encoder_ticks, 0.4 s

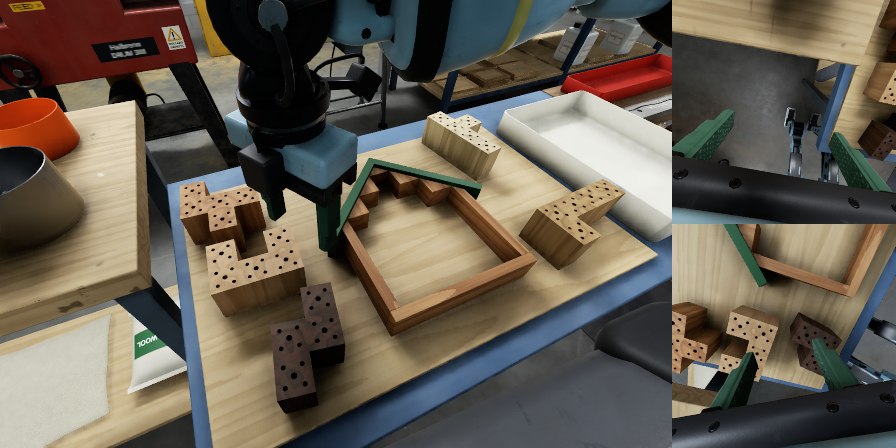R joints 150 25 -101 108 -66 84 -43, 441 -68 962, -1 0 -100, -84 -55 1, 65. L joints 151 58 -90 117 115 -104 62, 417 271 1029, 0 0 -100, 0 -100 0, 110. Torso joints 321. Base. Head -20 49. Camera 215 -26 1218, 62 -23 -75, -34 -94 0
3751,2330,903,3279,1298,3005,1555,65,3765,2710,1028,3380,3357,861,2756,110,321,0,0,2048,1819,2603

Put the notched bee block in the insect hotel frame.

3704,2198,844,3167,1266,2928,1893,65,3766,2707,1028,3381,3356,862,2760,110,321,0,0,2048,1819,2603
